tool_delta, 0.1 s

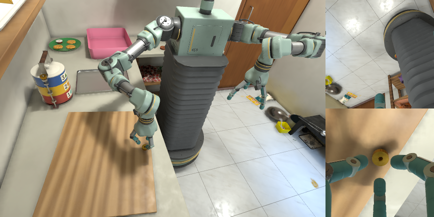R -10 670 476, 0 100 0, 100 0 5, 34, tips 0 -26 145, 22 13 145, -21 12 145. L 438 495 640, 0 100 0, -98 0 -18, 142, tips 0 82 147, 71 -41 147, -71 -41 147. Base. Camera 732, 7 69 72, 99 -10 0

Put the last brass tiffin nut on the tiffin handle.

R500500531500500499504t500498501i503501502m497502501 L500500500 B500500500
